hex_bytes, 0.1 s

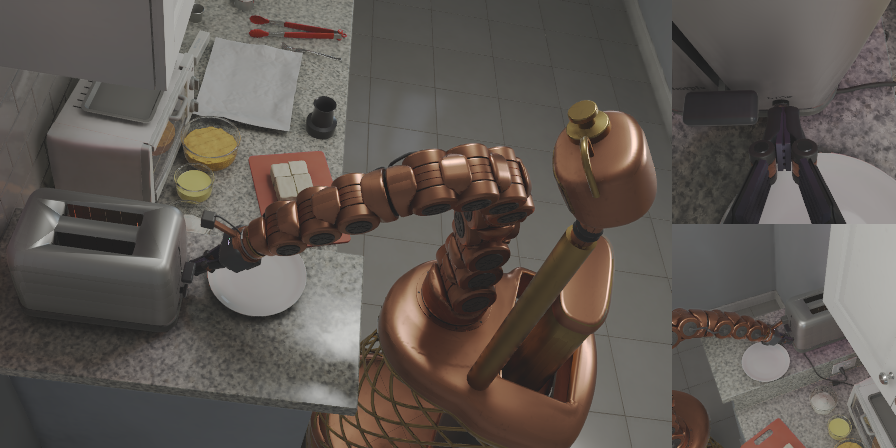R -89 1147 766, -70 71 3, 5 0 100, 0. Camera 1208, 12 78 61, 99 -16 0

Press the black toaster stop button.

7FF801808800800800FF2
